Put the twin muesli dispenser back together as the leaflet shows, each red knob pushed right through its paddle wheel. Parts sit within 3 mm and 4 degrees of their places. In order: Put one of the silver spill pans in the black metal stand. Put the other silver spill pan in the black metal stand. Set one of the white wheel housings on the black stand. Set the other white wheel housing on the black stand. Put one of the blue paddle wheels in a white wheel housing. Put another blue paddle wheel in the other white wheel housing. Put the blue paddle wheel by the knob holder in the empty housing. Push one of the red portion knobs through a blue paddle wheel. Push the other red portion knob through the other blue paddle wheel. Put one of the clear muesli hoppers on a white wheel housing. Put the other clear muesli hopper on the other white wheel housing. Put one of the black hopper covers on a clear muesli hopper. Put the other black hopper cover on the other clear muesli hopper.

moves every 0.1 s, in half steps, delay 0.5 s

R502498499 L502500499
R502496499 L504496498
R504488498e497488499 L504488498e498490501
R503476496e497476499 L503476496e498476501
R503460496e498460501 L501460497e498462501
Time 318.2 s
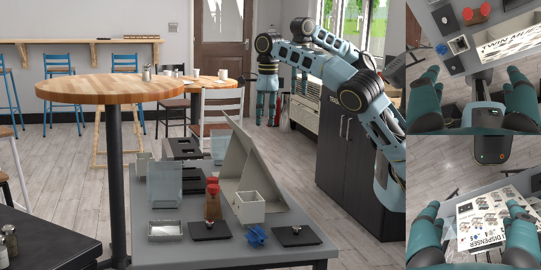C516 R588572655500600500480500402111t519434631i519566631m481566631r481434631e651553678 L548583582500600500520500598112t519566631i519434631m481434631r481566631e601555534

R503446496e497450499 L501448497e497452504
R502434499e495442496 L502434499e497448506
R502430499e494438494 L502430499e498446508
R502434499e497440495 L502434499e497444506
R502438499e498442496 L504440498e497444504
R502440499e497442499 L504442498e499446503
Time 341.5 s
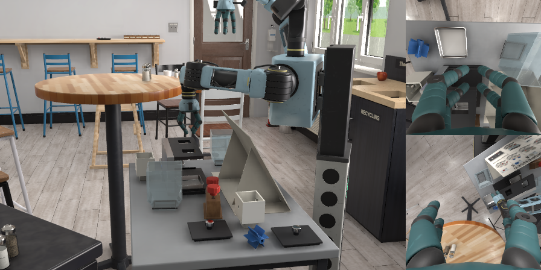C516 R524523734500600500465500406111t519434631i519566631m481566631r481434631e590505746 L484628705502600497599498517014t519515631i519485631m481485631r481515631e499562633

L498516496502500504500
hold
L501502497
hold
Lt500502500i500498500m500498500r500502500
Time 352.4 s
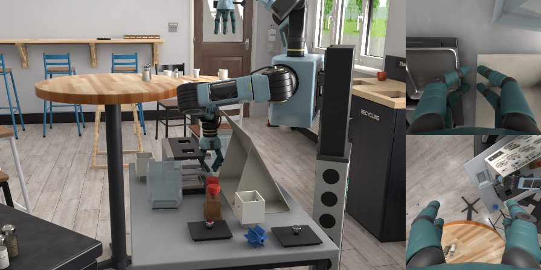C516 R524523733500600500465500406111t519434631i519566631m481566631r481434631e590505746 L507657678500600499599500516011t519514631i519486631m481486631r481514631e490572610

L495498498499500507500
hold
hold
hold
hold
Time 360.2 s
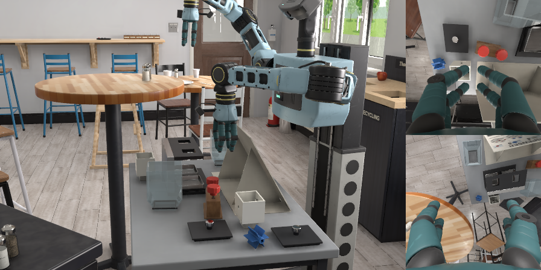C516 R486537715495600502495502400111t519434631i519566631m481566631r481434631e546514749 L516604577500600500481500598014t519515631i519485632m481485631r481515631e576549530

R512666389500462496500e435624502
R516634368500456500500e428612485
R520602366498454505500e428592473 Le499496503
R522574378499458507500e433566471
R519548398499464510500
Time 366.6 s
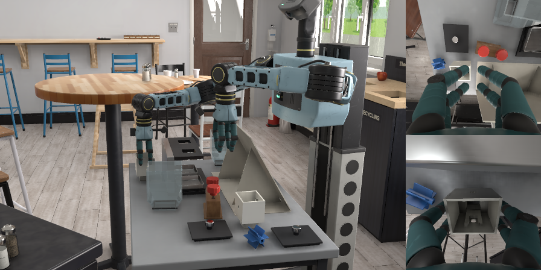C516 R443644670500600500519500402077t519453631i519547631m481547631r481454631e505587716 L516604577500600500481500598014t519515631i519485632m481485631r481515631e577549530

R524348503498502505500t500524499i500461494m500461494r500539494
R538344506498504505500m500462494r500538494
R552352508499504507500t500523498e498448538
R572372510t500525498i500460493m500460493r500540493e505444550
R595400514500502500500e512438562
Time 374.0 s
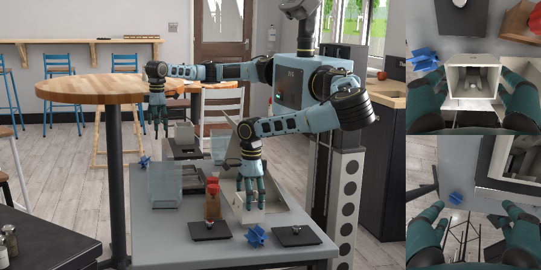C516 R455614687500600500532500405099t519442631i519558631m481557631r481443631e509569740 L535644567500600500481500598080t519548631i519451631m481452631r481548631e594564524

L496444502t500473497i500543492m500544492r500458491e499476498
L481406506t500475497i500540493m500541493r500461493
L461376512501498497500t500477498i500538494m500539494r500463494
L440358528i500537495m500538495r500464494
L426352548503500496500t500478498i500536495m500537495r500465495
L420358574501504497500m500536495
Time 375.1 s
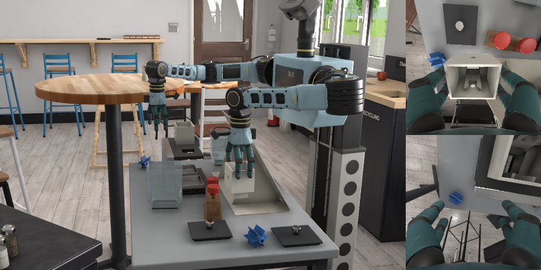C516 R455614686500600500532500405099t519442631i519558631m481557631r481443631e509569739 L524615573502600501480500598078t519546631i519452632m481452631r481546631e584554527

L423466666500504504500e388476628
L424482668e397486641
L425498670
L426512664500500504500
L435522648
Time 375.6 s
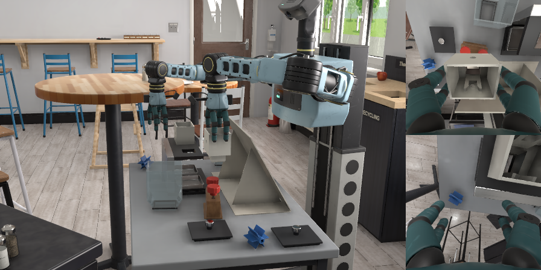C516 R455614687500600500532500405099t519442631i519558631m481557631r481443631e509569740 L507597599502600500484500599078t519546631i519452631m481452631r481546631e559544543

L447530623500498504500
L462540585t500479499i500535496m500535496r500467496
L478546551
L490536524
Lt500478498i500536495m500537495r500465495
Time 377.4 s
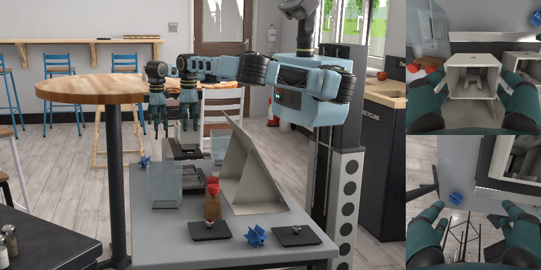C516 R455614687500600500532500405099t519442631i519558631m481557631r481443631e509569740 L487604643500600500484500599078t519546631i519452632m481452631r481546631e538547586

L502516499
L504520498499500498500
L504524498
L504526498
L504528498
L504528500
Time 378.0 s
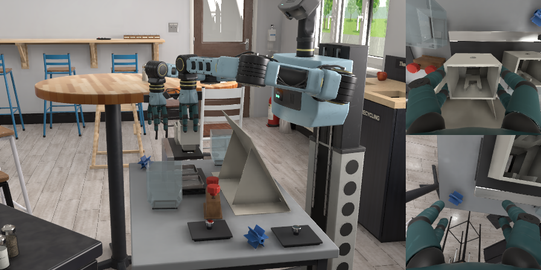C516 R455614687500600500532500405099t519442631i519558631m481557631r481443631e509569740 L487605643501600500484500599078t519546631i519452632m481452631r481546631e538548586

L504526500
L504522498
L504514498
hold
hold
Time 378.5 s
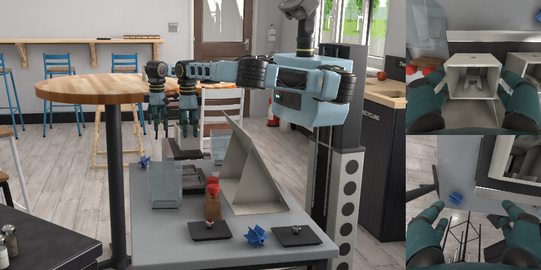C516 R455614687500600500532500405099t519442631i519558631m481557631r481443631e509569740 L487610643502600499484501599078t519546631i519452632m481452631r481546631e537550586

L502500499
hold
hold
Lt500484500i500527498m500528498r500474498
Lt500494500i500509500m500509500r500491500
Lt500501500i500499500m500499500r500501500
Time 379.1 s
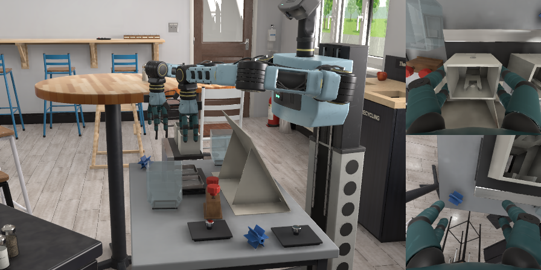C516 R455614687500600500532500405099t519442631i519558631m481557631r481443631e509569740 L487613643501600499484501599078t519546631i519452631m481452631r481546631e537552586

Lt500503500i500497500m500497500r500503500
Lt500505500i500496500m500496500r500505500
Lt500511500i500490500m500491500r500510500
Lt500509500i500492500r500508500
Lt500505500i500497500m500496500
hold
L504498498t500499500m500501500
L504494498
L504474498
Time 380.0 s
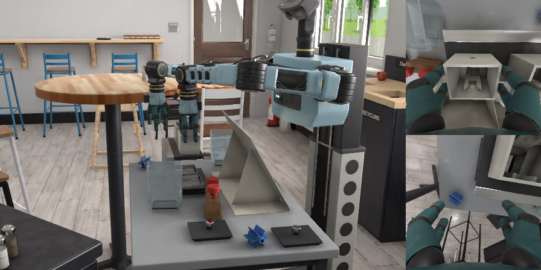C516 R455614687500600500532500405099t519442631i519558631m481557631r481443631e509569740 L487613643502600499484501599098t519557631i519442631m481443631r481555631e537552586

L504452495
L509438484501494502500
L518438463503484501500
L534450429503466501500
L548464393502450499500
L561480366499438498500
L570494349499432498500
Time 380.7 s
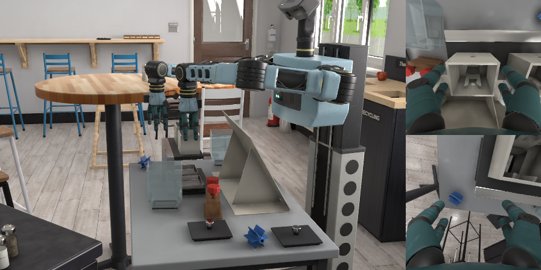C516 R455614687500600500532500405099t519442631i519558631m481557631r481443631e509569740 L487609643501600499484501599098t519557631i519443631m481443631r481557631e537550585

L573506343499428498500e578486363
L575514342498426496500
L576520344498424496500
L576526344498424496500
L577534346498424496500
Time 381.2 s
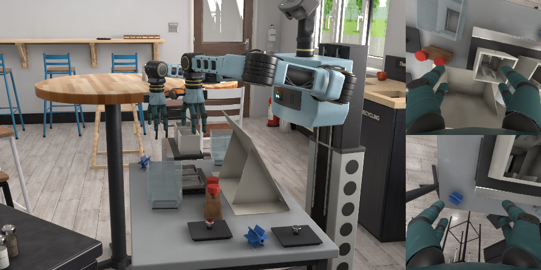C516 R455614687500600500532500405099t519442631i519558631m481557631r481443631e509569740 L493601629500600501462499592098t519557631i519443631m481443631r481557631e542545569

L577540346498424496500
L576546348498422496500
L577552350499422498500
L577558354499422498500e625538449
L579566358499424498500e623540462
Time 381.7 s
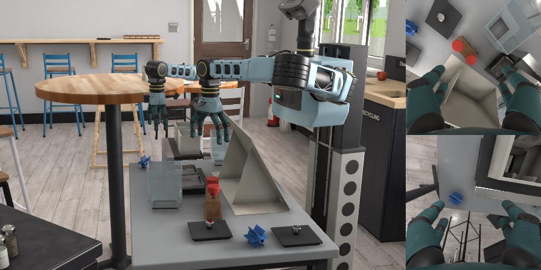C516 R455614687500600500532500405099t519442631i519558631m481557631r481443631e509569740 L506604598500600501422499563098t519557631i519443631m481443631r481557631e560544543

L578576363499424498500e616538475
L575586367497426499500
L570596379497432499500
L563602394497440499500
L546600422497456499500
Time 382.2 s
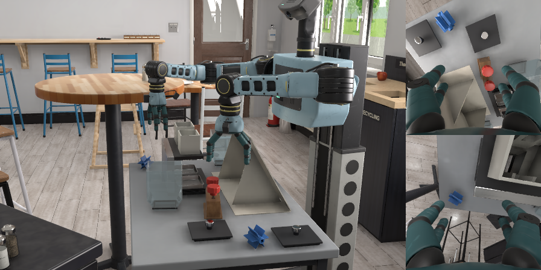C516 R455614687500600500532500405099t519442631i519558631m481557631r481443631e509569740 L520613568500600501401500515098t519557631i519443631m481443631r481557631e585551527

L530590451497472499500
L517564477
hold
L505514497
hold
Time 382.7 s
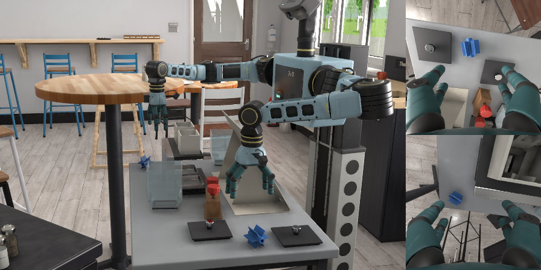C516 R455614686500600500532500405099t519442631i519558631m481557631r481443631e509569740 L533629543500600501405500468098t519557631i519443631m481443631r481557631e606559523

hold
hold
hold
hold
L500498504
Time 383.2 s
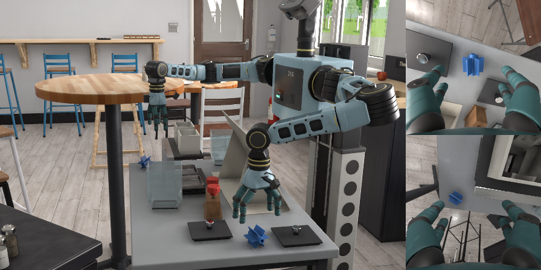C516 R455614686500600500532500405099t519442631i519558631m481557631r481443631e509569740 L537641537500600500410500457098t519557631i519443631m481443631r481557631e608561523

hold
hold
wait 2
L503514501t500488500i500511500m500511500r500489500
L503528501502500499500
L504544500t500488500i500511500m500511500r500489500
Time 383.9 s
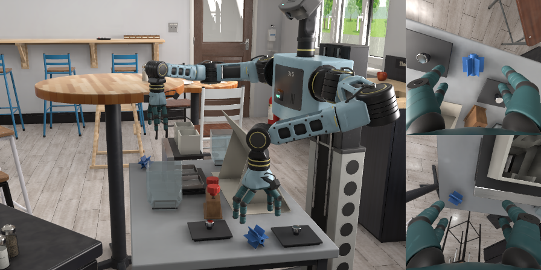C516 R455614686500600500532500405099t519442631i519558631m481557631r481443631e509569740 L537641537500600500410500456098t519557631i519443631m481443631r481557631e608561523

L504554500t500488500i500511500m500511500r500490500
L502552499t500488500i500511500m500511500r500489500
L503542501t500489500i500511500m500511500r500489500
L503526501t500495500i500511500m500511500r500489500
Lt500496500i500505500m500505500r500496500
Li500505500m500505500r500495500
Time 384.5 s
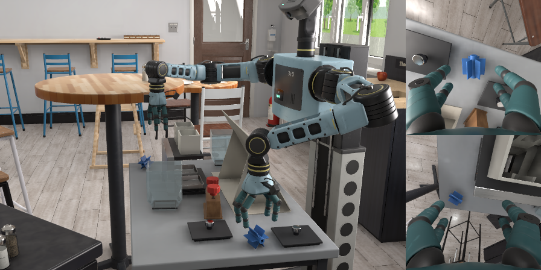C516 R455614686500600500532500405099t519442631i519558631m481557631r481443631e509569740 L537647537501600501410501456070t519542631i519456632m481456631r481545632e606562523

Lt500494499i500508498m500508498r500492498
Lt500499500i500502500m500501500r500499500
Lt500501500m500499500r500499500
Lt500495500i500505500m500505500r500495500
Lt500497499i500505499m500505499r500495499
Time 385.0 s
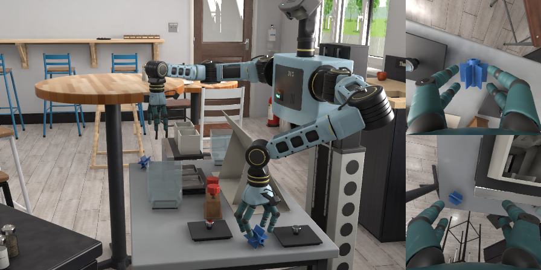C516 R455614686500600500532500405099t519442631i519558631m481557631r481443631e509569740 L537653537501600501410501456047t519531631i519468632m481467631r481533632e604563523

Lt500486496i500522493m500522494r500479494
Lt500496500i500505500m500504500r500495500
Lt500502501i500499501m500499501r500501501
Lt500489497i500517494m500518494r500481494
Lt500476490i500536481m500536481r500463481
Lt500470484i500543471m500543471r500456470
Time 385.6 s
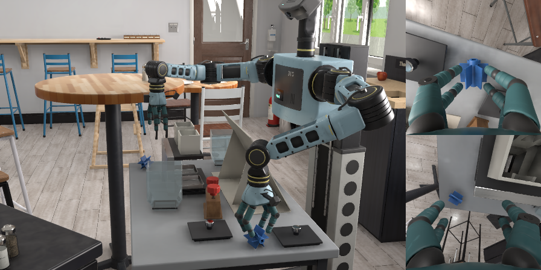C516 R455614686500600500532500405099t519442631i519558631m481557631r481443631e509569740 L537653537501600501410501456035t519525631i519474631m481474631r481526631e604563523

L501494502t500478488i500533478m500534477r500465476
L499472503t500482491i500528482m500530481r500469481
L498444508500504500500t500484493i500526485m500528484r500472484
L489408526500512500500t500485493i500524486m500526485r500474485
L480382550500524500500t500486494i500523487m500525486r500475486
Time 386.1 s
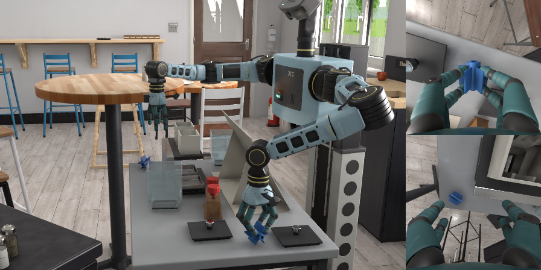C516 R455614686500600500532500405099t519442631i519558631m481557631r481443631e509569740 L537653537501600501410501456013t519516628i519487628m481486628r481514629e604563523

L465370577500538500500t500487494i500522488m500524487r500476487e469466501
L454370599500550500500t500487495i500522489m500523488e440460503
L446378617500560500500i500521489r500477488e414454509
L443388628500564500500e400448517
L440398636500568500500
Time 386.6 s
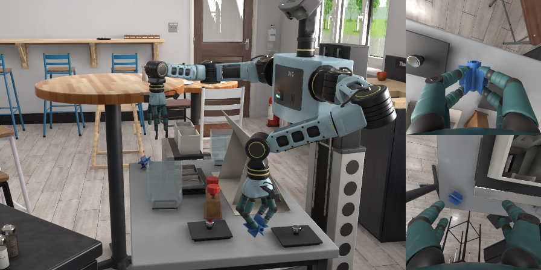C516 R455614686500600500532500405099t519442631i519558631m481557631r481443631e509569740 L536644539500600501409500460011t519515628i519488628m481486628r481514628e606561523

L438408640500572500500
L434418646500574500500t500488495i500520490m500522489r500478489
L434428649502574499500
L431436652502576499500
L432442654503576501500
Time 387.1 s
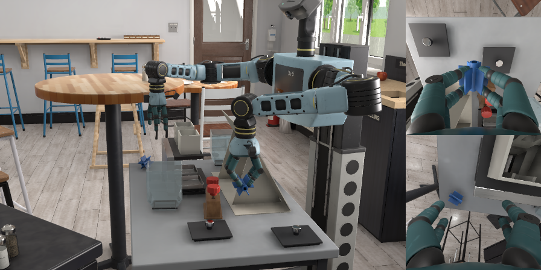C516 R455614686500600500532500405099t519442631i519558631m481557631r481443631e509569739 L527622557500600500401500489012t519515628i519488628m481486628r481514628e596555524

L431448657501578502500e380470605
L431454657501578502500e388476616
L430460660501578502500e397484628
L430466660503578501500e408496635
L430472660503578501500e419500647
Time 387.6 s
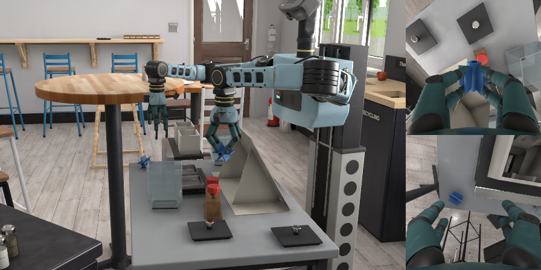C516 R455614687500600500532500405099t519442631i519558631m481557631r481443631e509569740 L513605587501600499410501543012t519516628i519488628m481486628r481514628e566544538

L432480654504576503500
L441488638502568504500
L454498615502558504500
L468514579502540504500
L481526549502526504500
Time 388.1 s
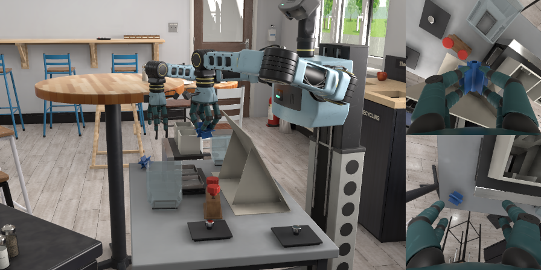C516 R455614687500600500532500405099t519442631i519558631m481557631r481443631e509569740 L500597615501600499439501579012t519516628i519488628m481486628r481514628e549541557

L490526524
hold
hold
hold
hold
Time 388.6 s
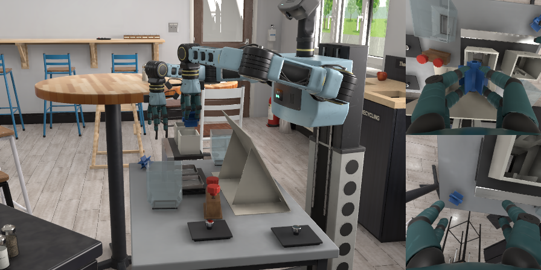C516 R455614687500600500532500405099t519442631i519558631m481557631r481443631e509569740 L488595640501600499479501598012t519516628i519488628m481486628r481514628e539543583

hold
hold
hold
L505498497
L504498495
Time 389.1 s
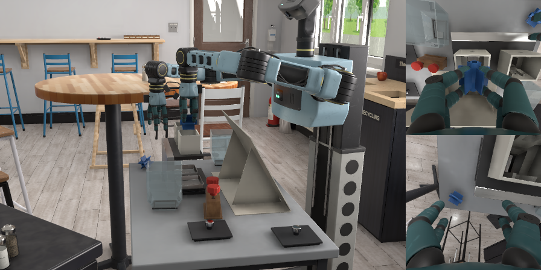C516 R455614687500600500532500405099t519442631i519558631m481557631r481443631e509569740 L487598644500600500484500599012t519516628i519488628m481486628r481514628e538545586

L504498495
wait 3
L505504497498498505500
L507510496498496513500
L507514496498496517500
L508516498498496517500
